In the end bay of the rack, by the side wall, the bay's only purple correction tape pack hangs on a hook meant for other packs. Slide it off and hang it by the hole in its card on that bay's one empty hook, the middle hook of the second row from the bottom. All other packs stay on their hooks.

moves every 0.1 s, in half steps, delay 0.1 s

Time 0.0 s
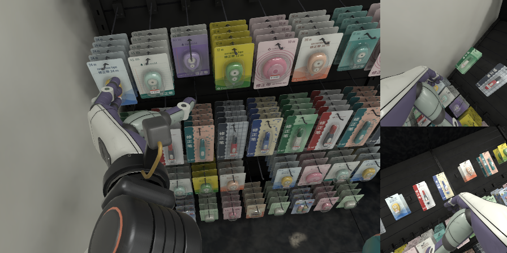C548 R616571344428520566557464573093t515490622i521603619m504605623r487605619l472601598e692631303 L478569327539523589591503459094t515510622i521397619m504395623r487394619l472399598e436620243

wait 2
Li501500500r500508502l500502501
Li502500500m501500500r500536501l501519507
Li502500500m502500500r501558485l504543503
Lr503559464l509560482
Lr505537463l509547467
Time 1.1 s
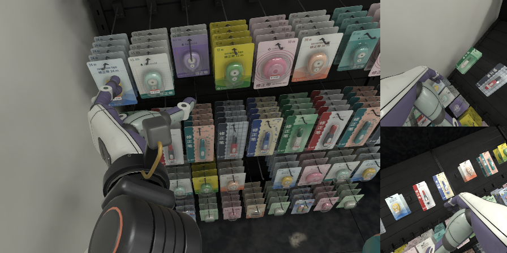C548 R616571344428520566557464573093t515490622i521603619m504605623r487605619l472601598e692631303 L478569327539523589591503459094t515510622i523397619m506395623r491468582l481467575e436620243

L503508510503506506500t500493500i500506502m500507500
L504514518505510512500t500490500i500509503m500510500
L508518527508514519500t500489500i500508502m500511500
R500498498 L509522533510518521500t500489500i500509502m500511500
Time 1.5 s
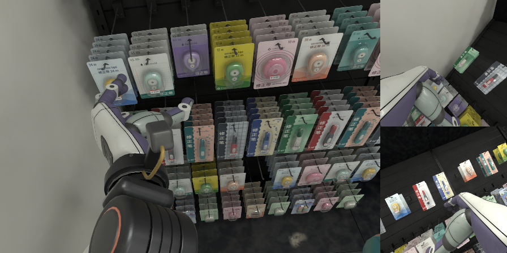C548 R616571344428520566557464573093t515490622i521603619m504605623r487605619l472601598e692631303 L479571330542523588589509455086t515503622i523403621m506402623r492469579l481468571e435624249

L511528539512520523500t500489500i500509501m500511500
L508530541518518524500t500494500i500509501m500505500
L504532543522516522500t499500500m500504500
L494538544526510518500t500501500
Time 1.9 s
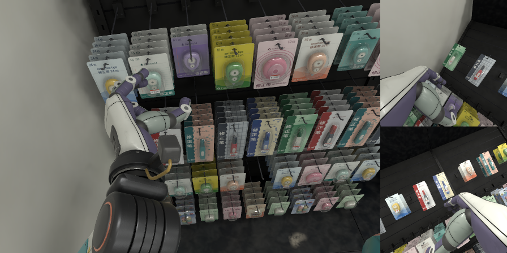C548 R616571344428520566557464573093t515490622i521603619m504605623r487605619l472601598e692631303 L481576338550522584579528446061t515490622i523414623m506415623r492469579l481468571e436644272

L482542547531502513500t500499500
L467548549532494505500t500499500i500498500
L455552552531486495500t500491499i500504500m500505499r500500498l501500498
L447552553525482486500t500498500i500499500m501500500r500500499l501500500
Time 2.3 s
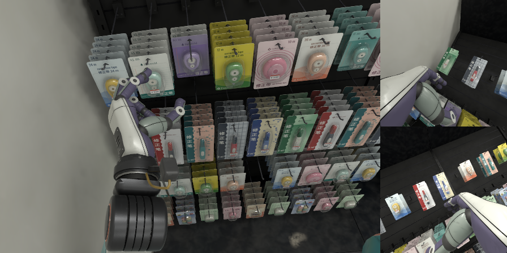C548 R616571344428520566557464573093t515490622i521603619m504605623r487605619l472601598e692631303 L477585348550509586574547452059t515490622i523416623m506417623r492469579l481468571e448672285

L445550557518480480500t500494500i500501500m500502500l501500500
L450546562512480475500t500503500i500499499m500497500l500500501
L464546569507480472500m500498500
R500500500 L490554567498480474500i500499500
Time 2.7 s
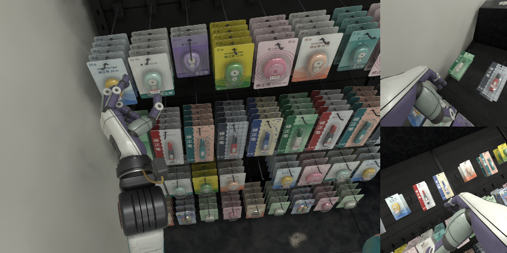C548 R616571344428520566557464573093t515490622i521603619m504605623r487605619l472601598e692631303 L465595361537490592586542470053t515485622i523417623m506418623r492469578l482468570e465691289

L521568558490480479500
L540576546482480482500
L549578535477480486500
L550572525473480488500
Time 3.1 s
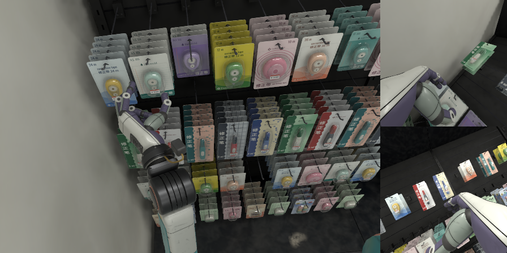C548 R616571344428520566557464573093t515490622i521603619m504605623r487605619l472601598e692631303 L467610374521491597595526481058t515488622i523416623m506416623r492469578l481468570e483700298

L549564516473480488500
L545550512473480486500e551498531
L543538512471480485500e533484537
L543522518471482485500e514464549
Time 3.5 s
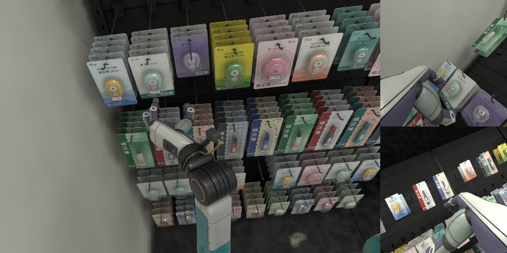C548 R616571344428520566557464573093t515490622i521603619m504605623r487605619l472601598e692631303 L477625379507509599599513492058t515489622i523416623m506416623r492469578l481468570e497703303

L544504524471486485500e512448565
L542486528473490490500
L535472529475492492500
L526470524480496494500
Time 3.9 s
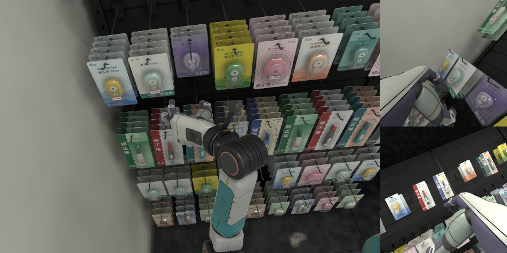C548 R616571344428520566557464573093t515490622i521603619m504605623r487605619l472601598e692631303 L486627384497529596600503502058t515489622i523416623m506416623r492469578l481468570e501693316

L519476516488498497500
L509486507
hold
hold
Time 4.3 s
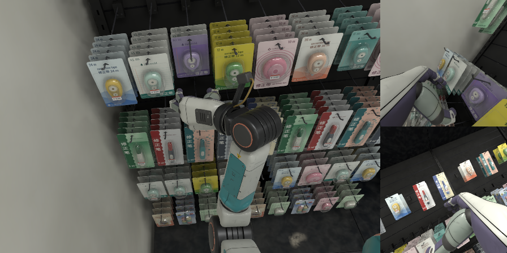C548 R616571344428520566557464573093t515490622i521603619m504605623r487605619l472601598e692631303 L490623387495539592600500505058t515489622i523416623m506416623r492469578l481468570e505684325

hold
hold
L498500518t500499500i500501500m500501500
L496500540t500497500m500502500
L496498562t501487498i500505500m500507499r500501497l501500498e501482512
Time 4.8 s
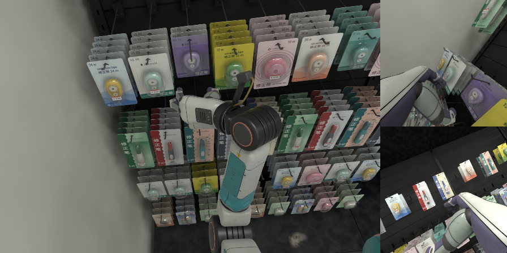C548 R616571344428520566557464573093t515490622i521603619m504605623r487605619l472601598e692631303 L490623388496539592600500505058t515489622i523416623m506416623r492469578l481468570e505683325

L497498576498500500500t500499500i500501500m500501500r499500500l501500500e503476516
L497498578t500494500i500503500m500503500r500500499l501500500e507474517
L497498572t499506501i500499500m500497501r500500501l500499501e493474513
L497498560502502500500m500498500e475474510
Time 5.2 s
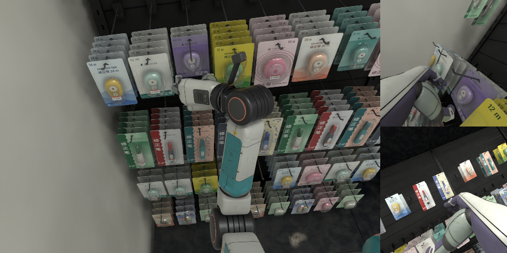C548 R616571344428520566557464573093t515490622i521603619m504605623r487605619l472601598e692631303 L490623404496540592600500505048t515482622i523419623m506420623r491469577l482468570e506679328

L496498546t500505500e469476507
L497500530l501500501e476482504
L499498516e484486503
L499498506e492492501
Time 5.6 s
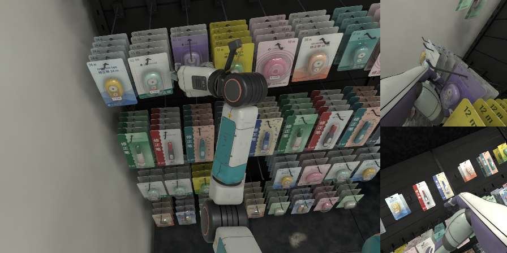C548 R616571344428520566557464573093t515490622i521603619m504605623r487605619l472601598e692631303 L489623415496539592600500504053t515486622i523419623m506418623r491469578l482467570e501674330

Le496498500
hold
hold
hold
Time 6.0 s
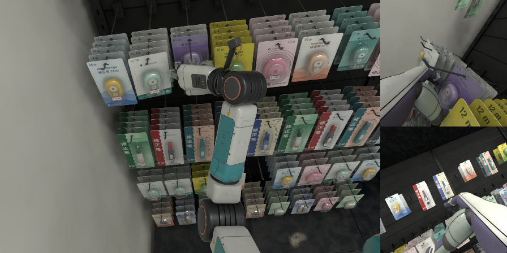C548 R616571344428520566557464573093t515490622i521603619m504605623r487605619l472601598e692631303 L489623416496539592600500504054t515487622i523418623m506418623r491469578l482468571e500673330

hold
L500498498
hold
hold
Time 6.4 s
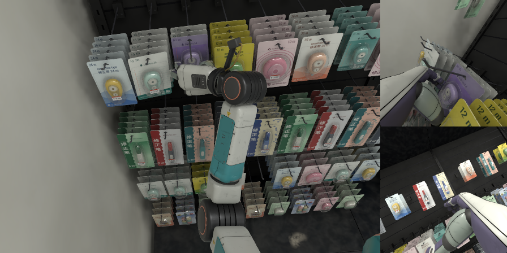C548 R616571344428520566557464573093t515490622i521603619m504605623r487605619l472601598e692631303 L489623416496539592600500504054t515487622i523418623m506418623r491469578l482468571e500673330

Lt500499500m500501500
Lt500496500i500503500m500505500
Lt500492500i500507500m500508500
Lt500491500i500509500m500505500
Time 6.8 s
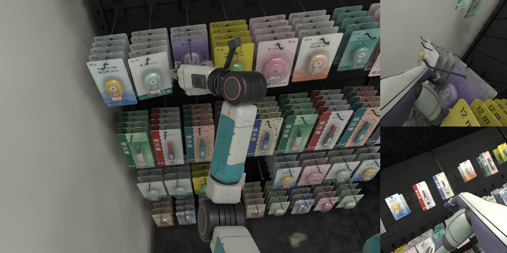C548 R616571344428520566557464573093t515490622i521603619m504605623r487605619l472601598e692631303 L489623416496539592600500504051t515485622i523419623m506420623r491469578l482468571e500673330

Lt500502500i500498500m500500501
Lt500495499i500500499m500503499r500500498l501500499
Lt501488497i500504499m500506498r500501496l501501496
Lt501484497i499507500m500508498l502501496
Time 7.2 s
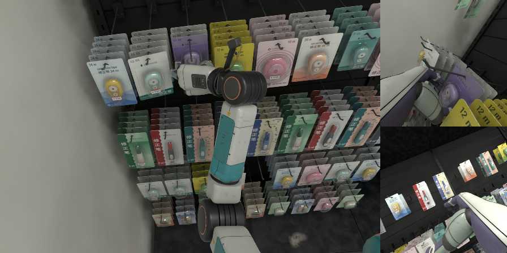C548 R616571344428520566557464573093t515490622i521603619m504605623r487605619l472601598e692631303 L489623416496539592600500504046t515483622i524421623m506423623r492469578l482468570e500673330

Lt501486497r500501496l502501496
L500498498t501484497i499509500m500511498r500501496l502500496
L498496498i500509499r500501496l501501496
L498496496t501484497i500509499m499511498r500501496l501501496
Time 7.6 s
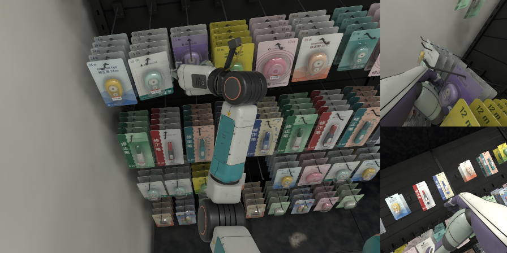C548 R616571344428520566557464573093t515490622i521603619m504605623r487605619l472601598e692631303 L489622416496539592600500504043t515481622i523423623m507425623r492470573l484469564e500673330

Lt501483496r500501496l500501496
Li499507499r500501496
Lr500501496
Lr500501496l500499498
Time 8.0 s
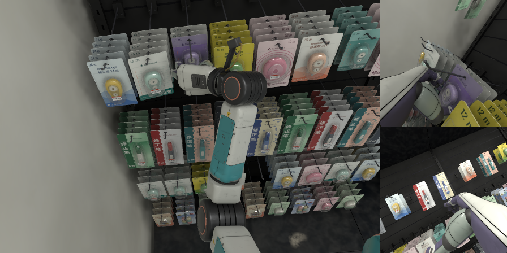C548 R616571344428520566557464573093t515490622i521603619m504605623r487605619l472601598e692631303 L489622415496539592600500504042t515481622i523424623m506426623r492472569l483470559e500673330

hold
hold
Lr500499498
L503498490498500500500
L504496478496500500500
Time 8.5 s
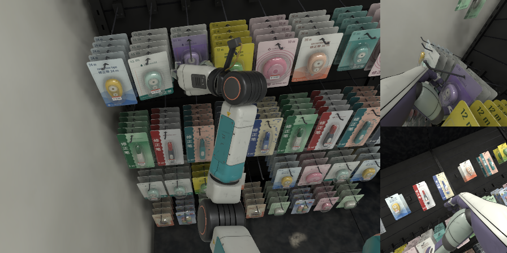C548 R616571344428520566557464573093t515490622i521603619m504605623r487605619l472601598e692631303 L489622415496539592600500504042t515481622i523424623m506426623r492472565l483469557e500673330

L506494460490500499500r500499498l501500500
L503492440480500498500
L503488426474498500500
L505486422474498502500e541488516
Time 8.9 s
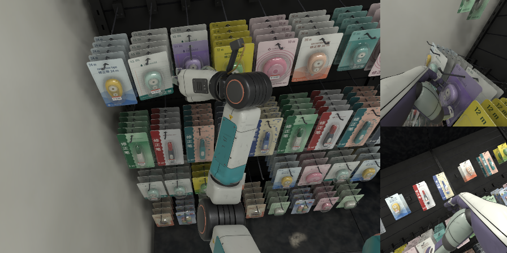C548 R616571344428520566557464573093t515490622i521603619m504605623r487605619l472601598e692631303 L490621405497549587600500504042t515481622i523424623m506426623r492471565l483469557e500672330

L504486432472496503500e610492524
L503488446466494503500e636478524
L502488458467494505500e607464518
L499486468473496508500e565468512
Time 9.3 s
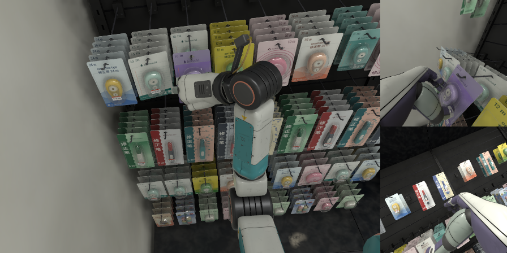C548 R616571344428520566557464573093t515490622i521603619m504605623r487605619l472601598e692631303 L491619391494567574600503506042t515481622i523424623m506426623r492471564l483469557e517669334

L498486478481498508500e534478507
R500498498 L499488484491500507500e512488503
L499490488e506496501
L501492490e508496501
